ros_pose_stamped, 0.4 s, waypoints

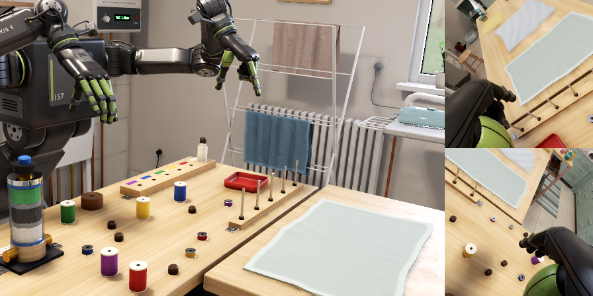R 417 -233 241, 0 0 -100, 100 0 0, 96, tips 15 -12 123, 21 106 124, 4 106 125, -13 107 122, -28 104 102. L 579 114 280, 0 0 -100, -100 0 0, 71, tips 15 12 123, 15 -105 124, 6 -44 75, -10 -40 66, -21 -39 60. Base. Camera 1218 -1018 476, -49 83 -26, 85 53 6
right_pose: {position: {x: 0.4171, y: -0.2326, z: 0.2409}, orientation: {x: -0.707, y: -0.707, z: 0.000, w: 0.001}}
right_gripper: {position: 0.0960}
right_thumb: {thumb_x: 0.0149, thumb_y: -0.0120, thumb_z: 0.1231}
right_index: {index_x: 0.0211, index_y: 0.1056, index_z: 0.1242}
right_middle: {middle_x: 0.0039, middle_y: 0.1063, middle_z: 0.1253}
right_ring: {ring_x: -0.0125, ring_y: 0.1067, ring_z: 0.1216}
right_little: {little_x: -0.0281, little_y: 0.1043, little_z: 0.1022}
left_pose: {position: {x: 0.5791, y: 0.1139, z: 0.2803}, orientation: {x: -0.707, y: 0.707, z: 0.001, w: 0.000}}
left_gripper: {position: 0.0713}
left_thumb: {thumb_x: 0.0152, thumb_y: 0.0119, thumb_z: 0.1231}
left_index: {index_x: 0.0155, index_y: -0.1050, index_z: 0.1240}
left_middle: {middle_x: 0.0062, middle_y: -0.0438, middle_z: 0.0747}
left_ring: {ring_x: -0.0101, ring_y: -0.0402, ring_z: 0.0664}
left_little: {little_x: -0.0211, little_y: -0.0393, little_z: 0.0596}
base: {forward: 0.0000, left: 0.0000, turn_left: 0.000}

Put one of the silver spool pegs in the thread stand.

right_pose: {position: {x: 0.4172, y: -0.2322, z: 0.2408}, orientation: {x: -0.707, y: -0.707, z: 0.000, w: 0.001}}
left_pose: {position: {x: 0.5947, y: 0.1124, z: 0.2623}, orientation: {x: -0.701, y: 0.713, z: 0.002, w: 0.000}}
left_gripper: {position: 0.0399}
left_thumb: {thumb_x: 0.0153, thumb_y: -0.0103, thumb_z: 0.1242}
left_index: {index_x: 0.0155, index_y: -0.0816, index_z: 0.1250}
left_middle: {middle_x: 0.0057, middle_y: -0.0429, middle_z: 0.0752}
left_ring: {ring_x: -0.0102, ring_y: -0.0404, ring_z: 0.0666}
left_little: {little_x: -0.0208, little_y: -0.0393, little_z: 0.0596}
base: {forward: 0.0000, left: -0.0001, turn_left: 0.000}
